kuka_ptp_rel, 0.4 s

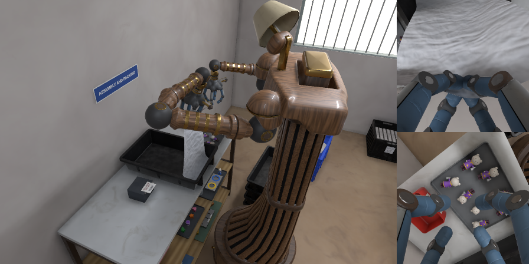R joints 97 75 -87 124 79 -100 -65, 456 -543 1067, 0 0 -100, 0 100 0, 55, tips 0 -38 179, 37 0 179, 0 37 179, -37 0 179. L joints 26 101 -79 132 88 -91 39, 499 -30 1234, 30 -7 -95, -36 92 -18, 3, tips 0 11 177, 11 1 177, -1 -12 177, -12 -1 177. Torso joints 417. Base. Camera 107 1251 2067, 21 -79 -58, -97 -25 0

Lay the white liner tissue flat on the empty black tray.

R: PTP_REL {A1 0.07, A2 -0.08, A3 -0.13, A4 0.03, A5 -0.14, A6 0.07, A7 -0.03}
L: PTP_REL {A1 -2.09, A2 -4.39, A3 -8.12, A4 -10.10, A5 -7.17, A6 3.16, A7 -3.08}
L: GRIP(0.0)
SET_torso({t1 1.4})
